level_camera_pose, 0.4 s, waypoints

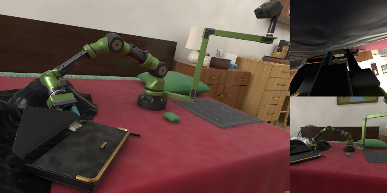R -225 360 721, 62 60 -50, 62 0 78, 45. Camera 382, 4 28 96, 99 -15 0
R444590430562560450562500578045

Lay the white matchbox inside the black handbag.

R439589436562559448564500577061
